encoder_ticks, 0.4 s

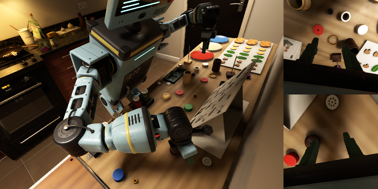R joints 104 54 -77 101 -94 81 -8, 540 -265 924, 14 19 -97, 81 -59 0, 55. L joints 128 83 -80 130 -76 105 -126, 345 378 1043, 1 1 -100, -9 100 1, 55. Torso joints 412. Base. Camera 639 -569 1479, -53 56 -64, 78 62 -10
3235,2663,1168,3200,973,2970,1960,55,3503,2995,1133,3527,1188,3246,611,55,412,0,0,2048

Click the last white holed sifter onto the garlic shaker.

3223,2526,1154,3045,936,2947,1946,55,3503,2995,1133,3528,1188,3246,611,55,412,0,0,2048
